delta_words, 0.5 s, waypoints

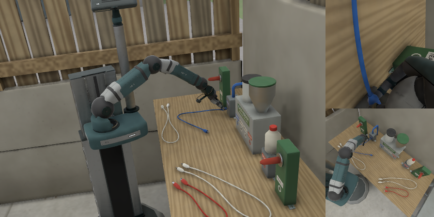R 277 908 1877, 64 71 -31, 7 34 94, 2, tips 13 35 123, 16 59 126, 7 45 62. Base. Camera 1780, -5 42 91, 99 11 0

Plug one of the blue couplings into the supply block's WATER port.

R right 7 up 3 close 2t504529486i506467483m500500500 B500500500
